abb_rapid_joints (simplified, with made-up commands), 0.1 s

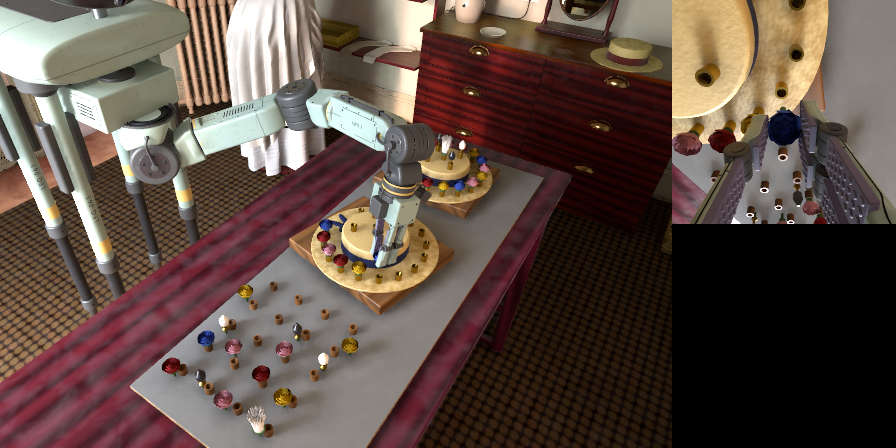R joints -49 106 86 72 -114 -99 89, 799 85 944, -6 -16 -99, 91 -41 1, 25. Torso joints 601. Base. Camera 1152 -604 1639, -44 64 -63, 82 57 1
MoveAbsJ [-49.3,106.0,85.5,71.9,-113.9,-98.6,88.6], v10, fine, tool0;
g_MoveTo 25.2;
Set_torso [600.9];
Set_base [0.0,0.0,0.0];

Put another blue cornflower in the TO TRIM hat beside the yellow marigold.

MoveAbsJ [-49.2,105.8,85.7,71.5,-113.8,-99.2,89.2], v40, fine, tool0;
g_MoveTo 19.8;
Set_base [-0.1,-0.1,0.0];
